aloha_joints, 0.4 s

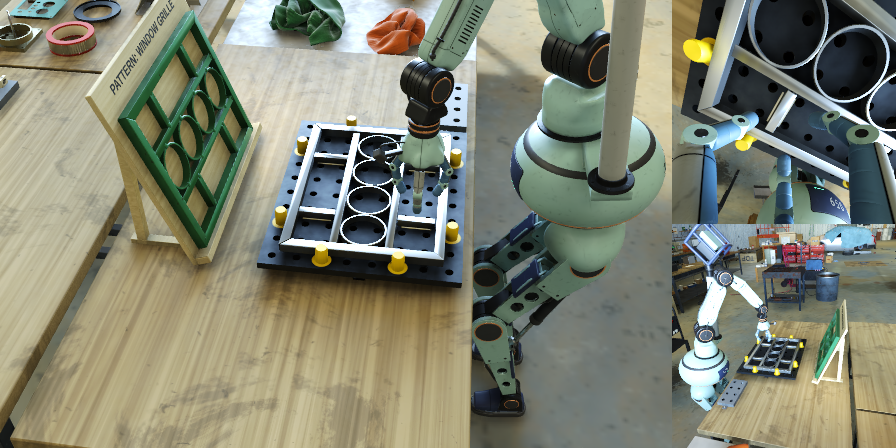R joints -42 17 122 -6 34 138, 279 281 113, -1 5 -100, -2 -100 -5, 64, tips 0 -41 147, 35 20 147, -34 20 147. Torso joints 271. Base. Camera 270 1486 1098, 11 -74 -67, -99 -14 -1
[-0.739, 0.293, 2.135, -0.099, 0.585, 2.405, 0.45, 0.000, -0.041, 0.147, 0.035, 0.020, 0.147, -0.034, 0.020, 0.147, 0.271, 0.000, 0.000, 0.000]

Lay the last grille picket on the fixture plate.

[-0.747, 0.071, 2.246, -0.127, 0.721, 2.428, 0.56, 0.000, -0.048, 0.147, 0.041, 0.024, 0.147, -0.042, 0.024, 0.147, 0.271, 0.000, 0.000, 0.000]
